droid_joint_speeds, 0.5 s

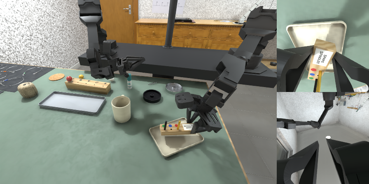R joints 26 49 85 102 100 -143, 408 -79 239, -40 88 27, -91 -37 -17, 17. L joints 28 57 54 13 60 -50, 568 151 52, 6 -25 -97, 96 29 -2, 35. Camera 913 41 443, -78 -21 -59, -26 97 0

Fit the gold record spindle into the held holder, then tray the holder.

[0.00, 0.00, 0.00, 0.00, 0.00, 0.00, 0.75, 0.01, 0.05, 0.00, 0.00, -0.08, -0.02, 0.54]
